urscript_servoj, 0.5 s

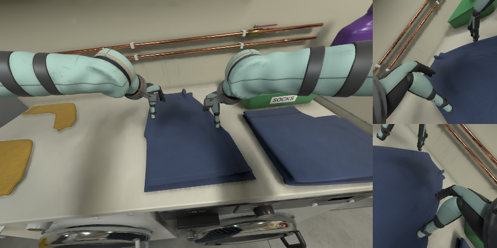R joints 130 45 -93 93 103 -61 73, 592 45 52, -3 7 -100, 88 48 1, 81, tips 12 -10 103, 18 89 104, 3 90 105. L joints 146 84 -116 120 91 -68 90, 579 229 85, 14 2 -99, -99 1 -14, 81, tips 13 9 104, 17 -84 106, 3 -87 105. Torso joints 104. Base. Head 15 24. Camera 254 24 329, 70 23 -67, 24 -97 -8
servoj([2.2640, 0.7769, -1.6311, 1.6309, 1.7914, -1.0601, 1.2755]) # right
rq_move(0) # right
set_thumb([0.012, -0.010, 0.103]) # right
set_index([0.018, 0.089, 0.104]) # right
set_middle([0.003, 0.090, 0.105]) # right
servoj([2.5551, 1.4716, -2.0259, 2.0975, 1.5864, -1.1783, 1.5683]) # left
rq_move(0) # left
set_thumb([0.013, 0.009, 0.104]) # left
set_index([0.017, -0.084, 0.106]) # left
set_middle([0.003, -0.087, 0.105]) # left
set_torso([0.104])
set_base([0.000, 0.000, 0.0000])
set_head([0.2603, 0.4193])

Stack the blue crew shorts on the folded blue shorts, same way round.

servoj([2.2492, 0.7623, -1.6418, 1.6324, 1.7586, -1.0478, 1.3032]) # right
rq_move(1) # right
set_thumb([0.012, -0.009, 0.104]) # right
set_middle([0.003, 0.089, 0.105]) # right
servoj([2.5729, 1.4987, -2.0759, 2.1975, 1.6697, -1.3253, 1.9071]) # left
set_thumb([0.013, 0.010, 0.104]) # left
set_index([0.018, -0.089, 0.105]) # left
set_middle([0.004, -0.089, 0.105]) # left
set_torso([0.105])
set_head([0.2603, 0.4206])
